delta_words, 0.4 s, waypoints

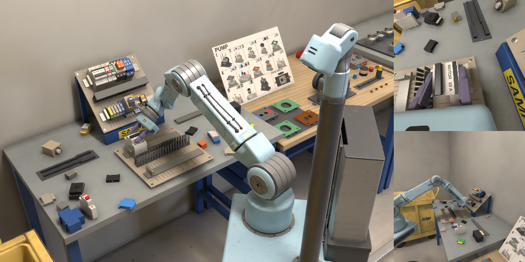R -278 1007 1507, -69 52 -50, -58 0 81, 44. Base. Camera 1089, -2 55 83, 100 3 0

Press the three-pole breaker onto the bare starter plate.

R left 4 down 21 near 4 tipaway 0 close 9 B500500500
